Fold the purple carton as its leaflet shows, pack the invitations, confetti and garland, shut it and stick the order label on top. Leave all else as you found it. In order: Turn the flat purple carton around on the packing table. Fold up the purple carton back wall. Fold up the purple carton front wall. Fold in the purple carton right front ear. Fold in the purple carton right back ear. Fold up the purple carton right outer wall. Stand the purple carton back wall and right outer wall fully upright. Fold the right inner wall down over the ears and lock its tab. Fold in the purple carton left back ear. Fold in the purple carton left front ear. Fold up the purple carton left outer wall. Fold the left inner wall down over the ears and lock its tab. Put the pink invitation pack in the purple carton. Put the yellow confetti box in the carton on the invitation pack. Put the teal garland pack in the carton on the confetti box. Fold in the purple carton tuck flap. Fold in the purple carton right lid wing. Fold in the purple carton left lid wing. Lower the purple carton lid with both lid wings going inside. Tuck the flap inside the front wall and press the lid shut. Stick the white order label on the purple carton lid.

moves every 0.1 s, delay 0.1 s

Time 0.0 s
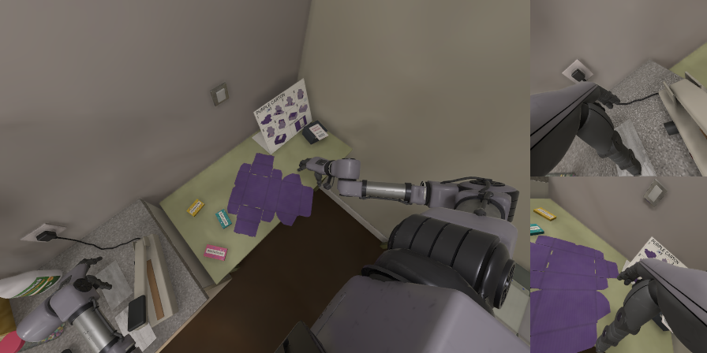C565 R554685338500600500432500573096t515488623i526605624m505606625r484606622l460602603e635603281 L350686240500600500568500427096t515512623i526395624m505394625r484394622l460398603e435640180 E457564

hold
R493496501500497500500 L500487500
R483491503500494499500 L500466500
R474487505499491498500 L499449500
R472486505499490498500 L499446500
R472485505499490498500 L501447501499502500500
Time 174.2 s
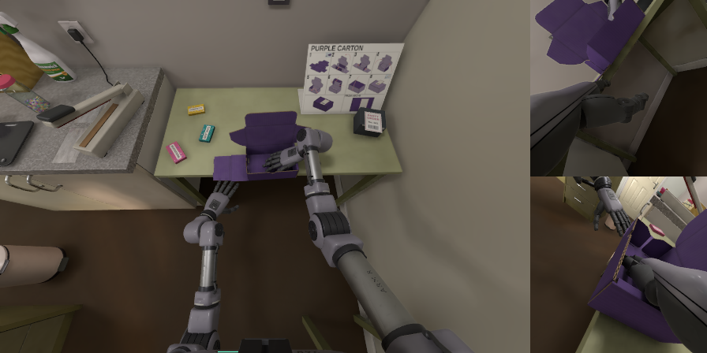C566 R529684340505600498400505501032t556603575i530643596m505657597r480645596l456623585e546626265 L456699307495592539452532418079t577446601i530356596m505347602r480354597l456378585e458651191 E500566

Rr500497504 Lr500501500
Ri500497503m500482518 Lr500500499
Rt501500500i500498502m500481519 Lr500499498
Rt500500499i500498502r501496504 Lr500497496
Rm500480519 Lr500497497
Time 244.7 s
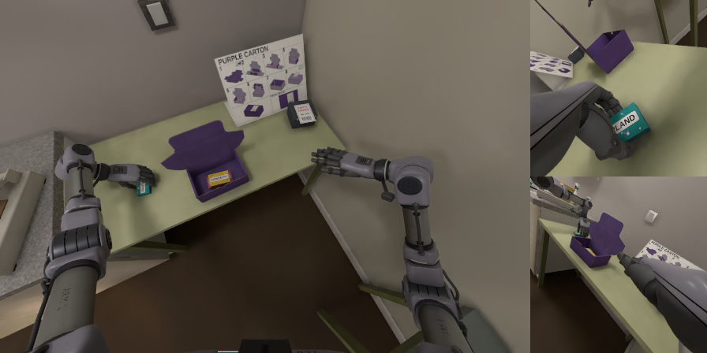C566 R561641310469595501424475559029t556604574i530643597m505653602r480645597l456623585e606635224 L370678319500600500404500473053t515489624i524420626m505421625r486418622l464417609e393613254 E500566

Lt500501500i500505500m500499500r500505500l501506500
Lt500497500i500501500m500501500r501507500l501506500
Lt501491499i500501499m500502499
Lt501486499i500503499m500504499r500502499
Li500505499r500502499
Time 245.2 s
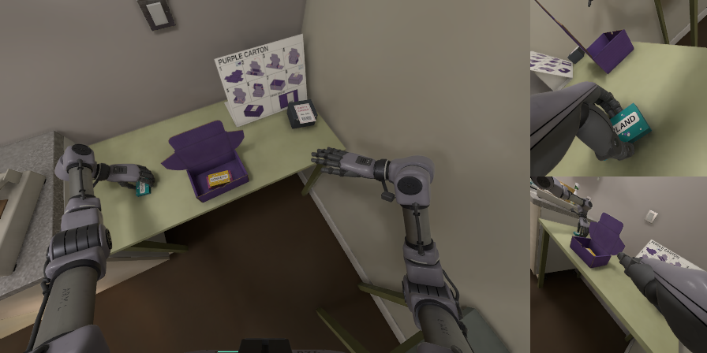C566 R561641310469595501424475559029t556604574i530643597m505653602r480645597l456623585e606635224 L370678319500600500404500473051t515489624i523423625m505423625r487425622l466427609e393613254 E500566

Lt500487499i500506500m500504500l500501500
Lr500502500
Ll500501500
hold
hold
hold
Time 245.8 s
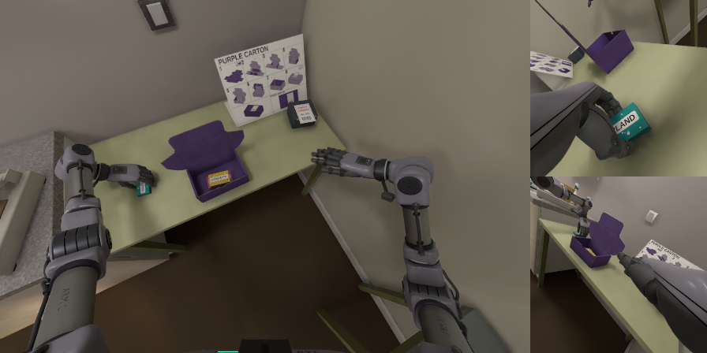C566 R561641310469595501424475559029t556604574i530643597m505653602r480645597l456623585e606635224 L370678319500600500404500473049t515487624i523423626m505423626r487424622l467428609e393613254 E500566

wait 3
L500496500
L500489500
L499479500
L499469500
L499462500
L500461499
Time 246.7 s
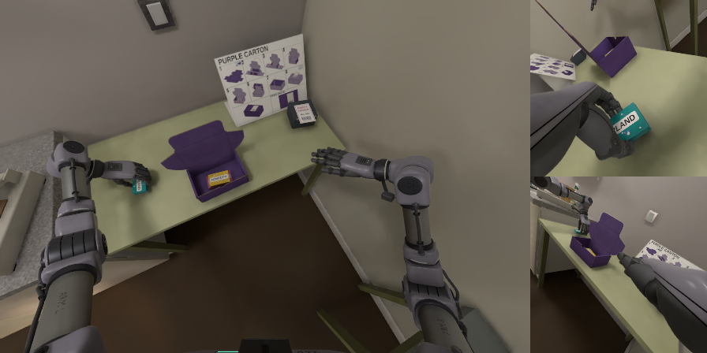C566 R561641310469595501424475559029t556604574i530643597m505653602r480645597l456623585e606635224 L370670319500600500404500473049t515487624i523423626m505423626r487424622l467428609e390614251 E500566

L500469499
L500485500t499488499m500504499
hold
hold
hold
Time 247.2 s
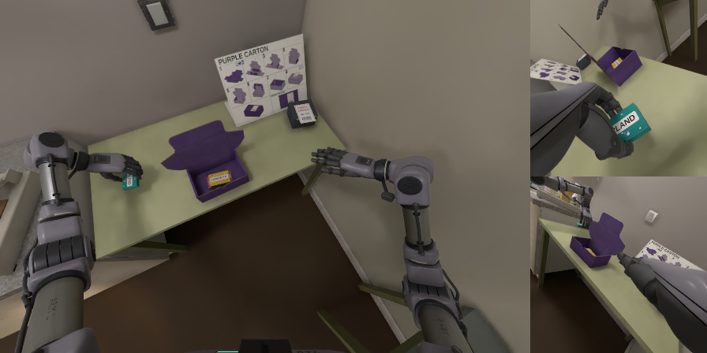C566 R561641310469595501424475559029t556604574i530643597m505653602r480645597l456623585e606635224 L370658319500600500404500473049t514487624i523424626m505423625r487424622l467428609e387612248 E500566

B498497502
B491487509
B482473519
B475460528
L504503496 B471454532
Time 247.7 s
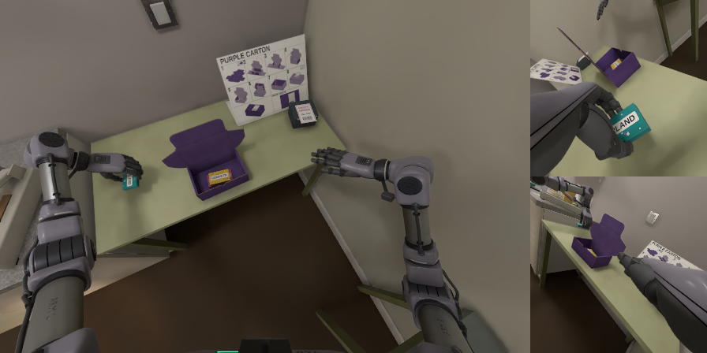C566 R561641311469595501424474559029t556604574i530643597m505653602r480645597l456623585e606635224 L370658320500600500404500473049t514487624i523424626m505423625r487424622l467428609e387612247 E500566

B470453533
B474460528
Lt501487499 B480470522
B490485511
hold
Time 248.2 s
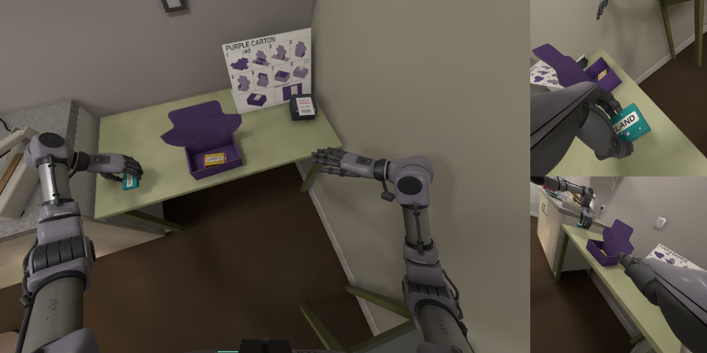C566 R562641310469595501424475559029t556604574i530643597m505653602r480645597l456623585e606635225 L370659319500600500404500473049t514487624i523424626m505423625r487424622l467428609e386612248 E500566

hold
hold
hold
hold
hold
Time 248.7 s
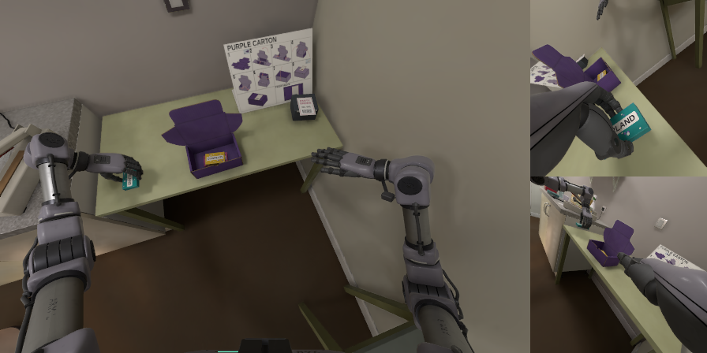C566 R561641310469595501424475559029t556604574i530643597m505653602r480645597l456623585e606635224 L370658319500600500404500473049t515487625i523424626m505423625r487424622l467428609e387612248 E500566

hold
hold
L514499505500493500500
L527498510500485500500
L535498512500482500500
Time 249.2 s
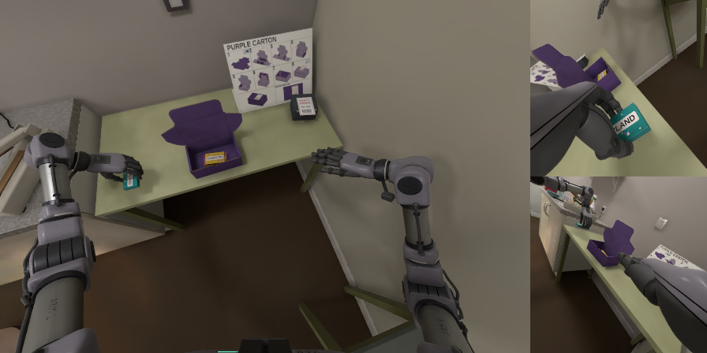C566 R561641310469595501424475559029t556604574i530643597m505653602r480645597l456623585e606635224 L372658320500600500405500470049t515487625i523424626m505423625r487424622l467428609e386613246 E500566

L536498512500481500500
L536498513500481499500t502488499
L535498513501481499500
L534498512501482500500
L535498512500482500500
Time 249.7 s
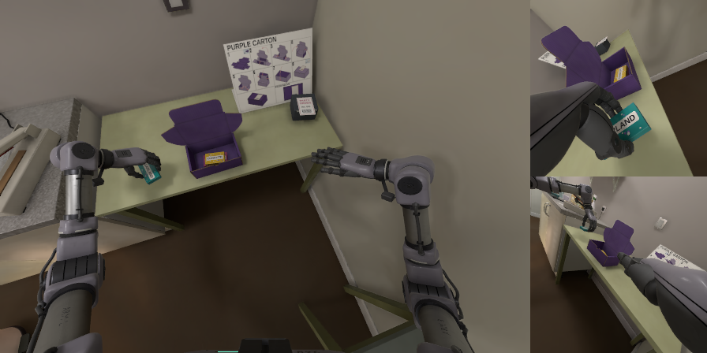C566 R561641310469595501424475559029t556604574i530643597m505653602r480645597l456623585e606635224 L390657326500600500420500440049t515487625i523423626m505424625r487424622l467428609e389622238 E500566

L535498513500481499500
L535498513500481499500
L534498512500482500500
L535498512500482500500
L535498513500481500500
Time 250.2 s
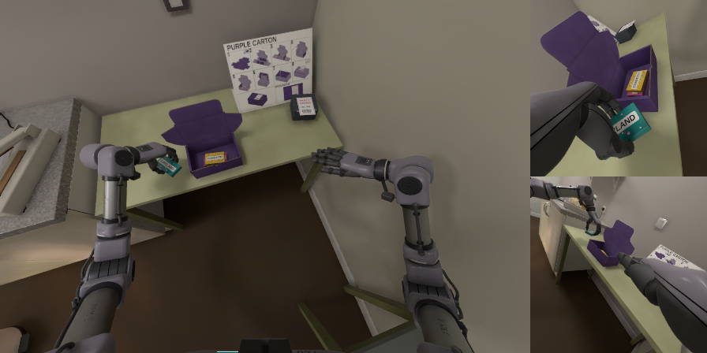C566 R561641310469595501424475559029t556604574i530643597m505653602r480645597l456623585e606635224 L408656332500600500444500417049t516487625i523423626m505424625r487424622l467428609e403633238 E500566

L535498513500481500500
L535498513500482501500t500488499
L535498512500482501500
L535498512500482501500
L535498513500481500500
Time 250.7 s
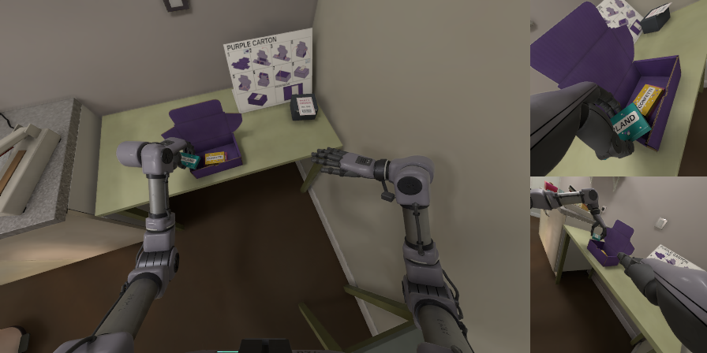C566 R561641310469595501424475559029t556604574i530643597m505653602r480645597l456623585e606635224 L426655339501600500474500403049t516487625i523423626m505424625r487424622l467428609e429641244 E500566

L535498513500481500500
L534499514500482501500
L531502517500483501500
L527509520500484501500
L515525518500489501500
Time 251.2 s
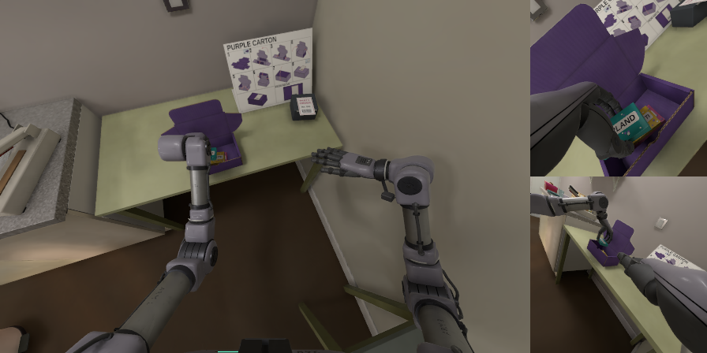C566 R561641310469595501424475559029t556604574i530643597m505653602r480645597l456623585e606635224 L443655346501600500506500400049t515487625i523423626m505424625r487424622l467428609e456639250 E500566

L503538512
L497534505t499488499
L497520501
L499511501
L500509500
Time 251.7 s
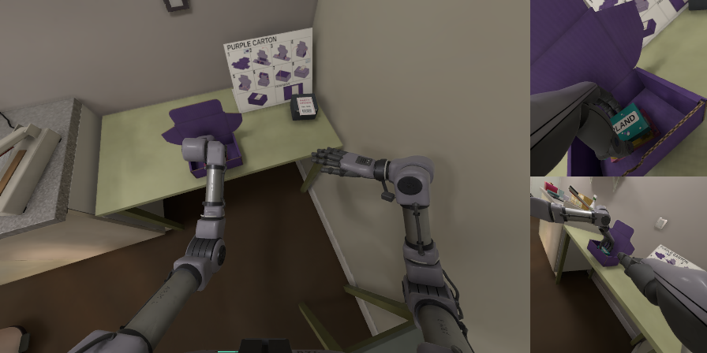C566 R561641310469595501424475559029t556604574i530643597m505653602r480645597l456623585e606635224 L447668351500600500516500401049t515487625i523424626m505424625r487424622l467428609e460638250 E500566

hold
hold
hold
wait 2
Lt501491499i500504499m500503499
Lt500497500i500501500m500501500r500501500
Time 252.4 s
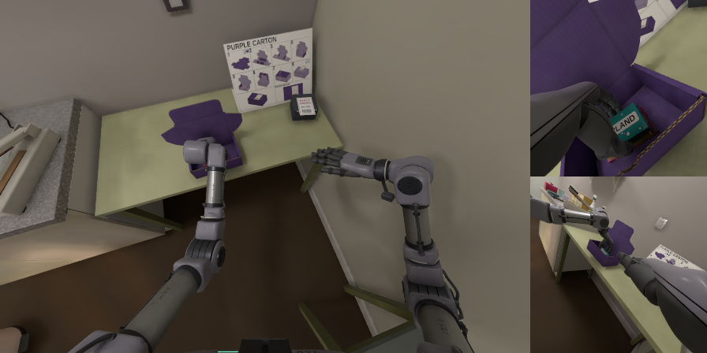C566 R561641310469595501424475559029t556604574i530643597m505653602r480645597l456623585e606635224 L447670351500600500516500401049t514487625i523424626m505424625r487424622l467428609e459639249 E500566

Lt500501500i500499500m500499500r500499500
Ll500499500
Li500499500m500499500r500499500l500498500
Lt500501500i500499500m500499500r500499500
Lt500503500i500497500m500497500r500497500l499496500
Lt500506500i501492500m500493500r499492500l498493500
Lt500504500i501493500l498490500
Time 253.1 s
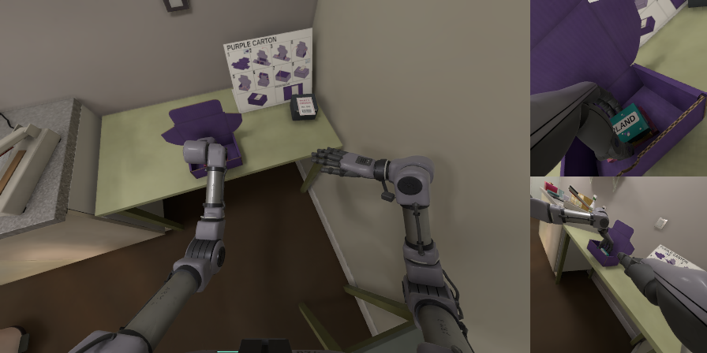C566 R561641310469595501424475559029t556604574i530643597m505653602r480645597l456623585e606635224 L447670351500600500516500401056t514491625i523420626m505420625r486421622l466425609e459639249 E500566

Lt501500500l499493500
Li500499500
Ll499498500
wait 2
L500498500
L500483500
L500466499
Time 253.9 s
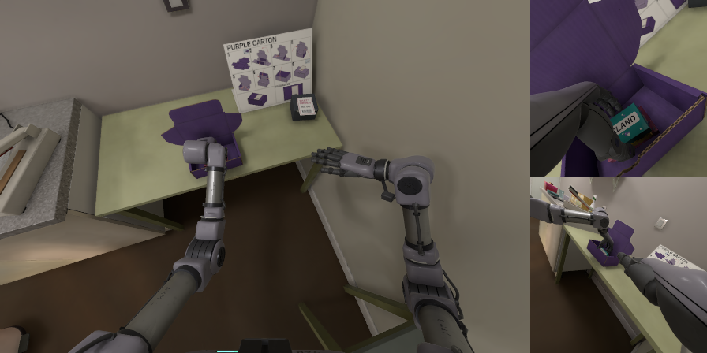C566 R561641310469595501424475559029t556604574i530643597m505653602r480645597l456623585e606635224 L447669351500600500516500401062t515492625i524414626m505415625r486414622l464415609e459639249 E500566

L503459492
L506466485
L505481487
L502493494
hold
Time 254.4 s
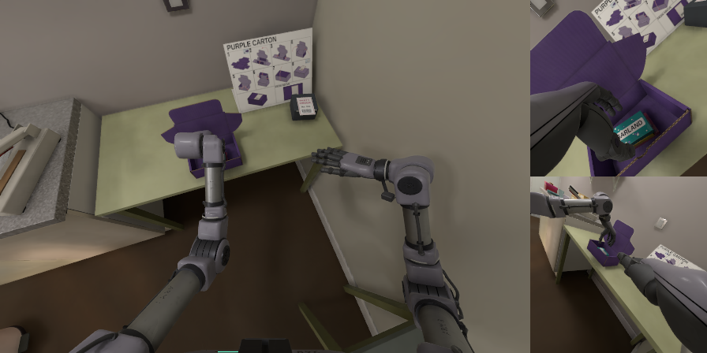C566 R561641310469595501424475559029t556604574i530643597m505653602r480645597l456623585e606635224 L448654347500600500516500401062t515492625i524414626m505415625r486414622l464415609e463638250 E500566

hold
hold
hold
L495501493503507498500
L489503487507514496500
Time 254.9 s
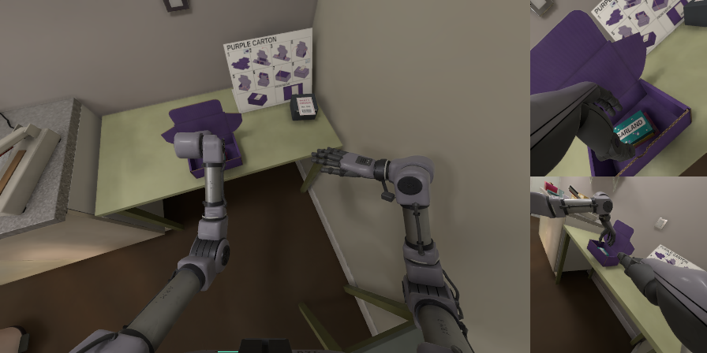C566 R561641310469595501424475559029t556604574i530643597m505653602r480645597l456623585e606635224 L448654347500600500515500401062t515492625i524414626m505415625r486414622l464415609e463638250 E500566

L485504483508517495500
L485504483508518495500
L486503484508518496500
L486503484508518496500
L486504484508517495500
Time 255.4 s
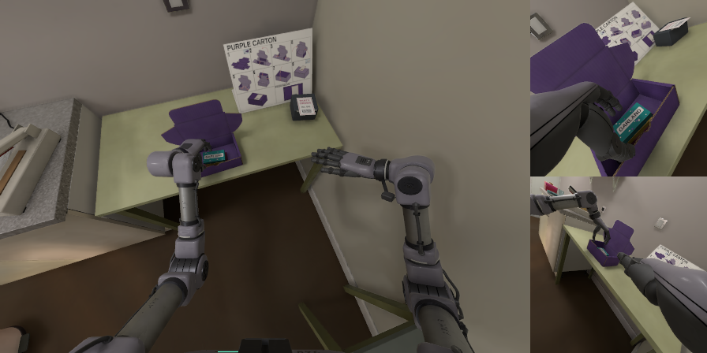C566 R561641310469595501424475559029t556604574i530643597m505653602r480645597l456623585e606635224 L442656339509599513485514402062t515492625i524414626m505415625r486414622l464415609e446645239 E500566

L486504484508518495500
L486503484508517495500
L486503484508517495500
L485504484508518494500
L485504484508518495500
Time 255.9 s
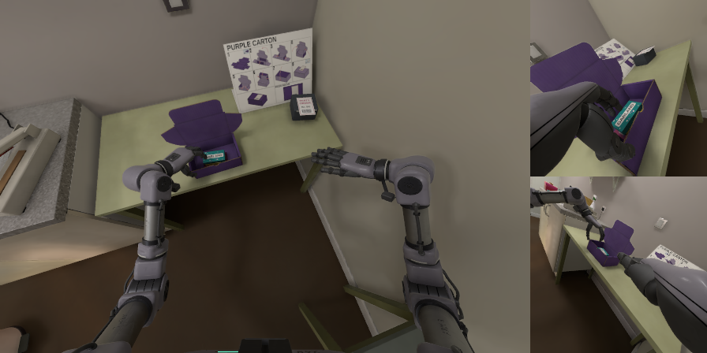C566 R561641310469595501424475559029t556604574i530643597m505653602r480645597l456623585e606635224 L435657331522595522458529414062t515492625i524414626m505415625r486414622l464415609e419646226 E500566

L485504484508518495500
L487504486508516495500
L491503492505510496500
L496501497
hold
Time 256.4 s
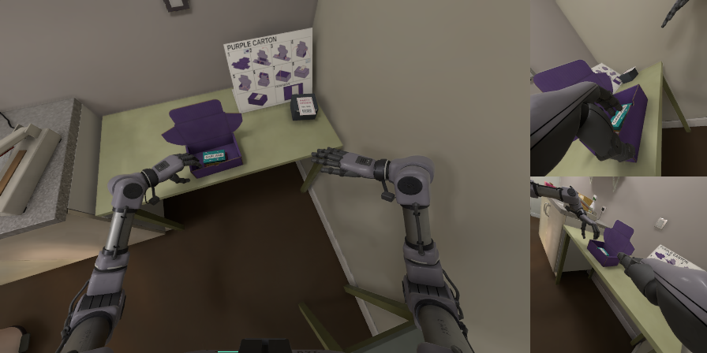C566 R561641310469595501424475559029t556604574i530643597m505653602r480645597l456623585e606635224 L430659325535590525441542431062t515492625i524414626m505415625r486414622l464415609e397636218 E500566

hold
hold
Lt516493501i501490499m500495501
Lt543469494i502477495m500484501r499489500l499497499
Lt554444477i504458483m500460496r497473496l497488496
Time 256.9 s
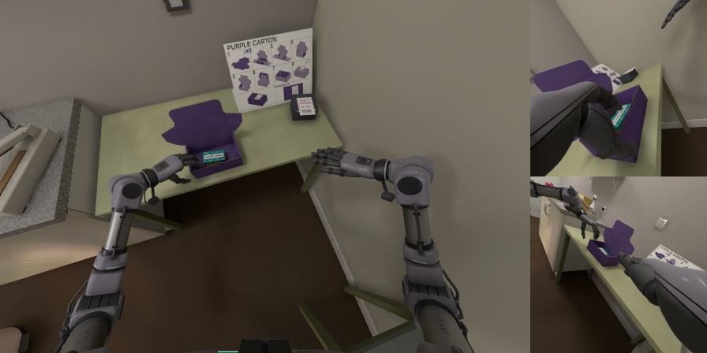C566 R561641310469595501424475559029t556604574i530643597m505653602r480645597l456623585e606635224 L430659325535590525441542431063t525489626i525409625m505412626r486414622l464415609e397636217 E500566

Lt536428460i505458478m500444481r495453484l494473486
Lt499433456i503471481m500452476r496458480l494472482
Lt485458471r498476485l495478482
Lt483481488i501492492m500490491r499490491
Lt492494497r499494494l499495494
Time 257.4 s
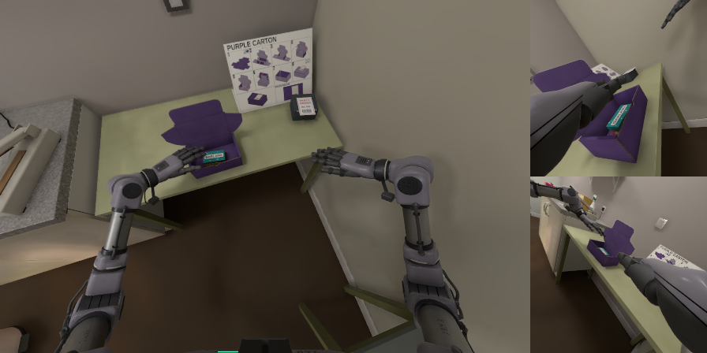C566 R561641310469595501424475559029t556604574i530643597m505653602r480645597l456623585e606635224 L430659325535590525441542431031t563401576i530361601m505348604r481362604l457381589e397636217 E500566

Lt496497499
L501500501r500497497l500499499 B500500501
L504500501500501500500t498499499 B501500503
L507500502m500500499r500499499 B501501506
L509500504500502500500 B501501509
